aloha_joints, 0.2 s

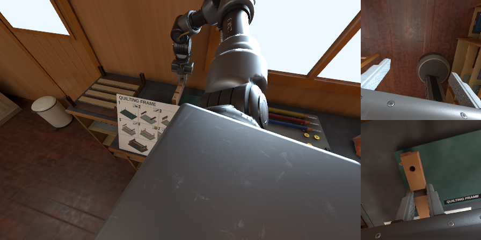R joints -35 111 -3 87 -51 19 0, 368 -682 181, 0 0 -100, -98 -19 0, 22. L joints 135 33 -131 94 -75 36 142, 538 332 418, 0 0 -100, 0 -100 0, 110. Torso joints 862. Base. Head -64 53. Camera 82 -68 700, 26 -55 -80, -90 -44 0
[2.362, 0.571, -2.284, 1.638, -1.311, 0.626, 2.482, 1.00, -0.608, 1.946, -0.059, 1.525, -0.882, 0.335, -0.004, 0.20, 0.862, 0.000, 0.000, 0.000, -1.120, 0.919]

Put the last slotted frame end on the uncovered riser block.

[2.363, 0.572, -2.284, 1.639, -1.310, 0.626, 2.482, 1.00, -0.725, 1.994, 0.025, 1.481, -0.849, 0.374, 0.032, 0.00, 0.862, 0.000, 0.000, 0.000, -1.120, 0.919]
